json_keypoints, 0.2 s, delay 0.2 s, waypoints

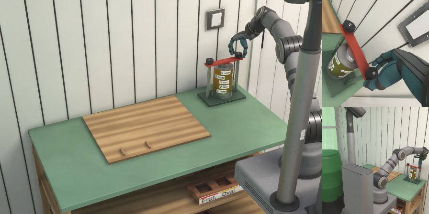R 635 -107 194, -1 -1 -100, 91 41 -2, 41, tips 12 12 105, 18 66 105, 3 66 106. Base. Camera -918 964 1096, 77 -36 -53, -42 -91 -1
{"arm": {"points": [635.9, -105.1, 313.6, 606.7, -119.3, 194.1, 662.6, -94.5, 193.2], "thumb": [12.3, 12.2, 104.6], "index": [18.1, 65.7, 105.4], "middle": [3.0, 66.2, 105.6]}, "base": [0.0, 0.0, 0.000]}

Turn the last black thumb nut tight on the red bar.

{"arm": {"points": [634.2, -107.9, 313.8, 611.3, -129.2, 193.9, 656.3, -86.5, 193.7], "thumb": [12.4, 12.1, 104.6], "index": [18.1, 66.2, 105.4], "middle": [3.7, 67.0, 105.6]}, "base": [0.0, -0.1, 0.000]}
